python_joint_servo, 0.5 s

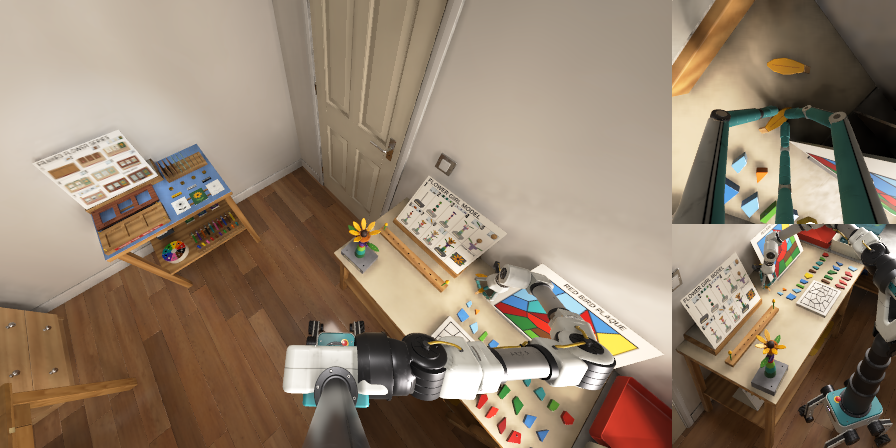R joints 51 91 -90 71 -84 46 -71, 330 -737 15, 6 -17 -98, -62 -78 9, 14, tips 0 -17 199, 6 4 197, -13 10 199. Torso joints 417. Base. Camera 49 -13 1155, 49 1 -87, 2 -100 -1
arm.servo_j([0.887, 1.594, -1.569, 1.234, -1.469, 0.800, -1.243])
arm.gripper.move(0.014)
arm.move_thumb(0.000, -0.017, 0.199)
arm.move_index(0.006, 0.004, 0.197)
arm.move_middle(-0.013, 0.010, 0.199)
torso.move(0.417)
base.move(0.000, 0.000, 0.000)

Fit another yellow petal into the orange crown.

arm.servo_j([0.921, 1.674, -1.483, 1.468, -1.613, 0.987, -0.761])
arm.gripper.move(0.000)
arm.move_thumb(0.000, -0.011, 0.197)
arm.move_middle(-0.007, 0.002, 0.197)
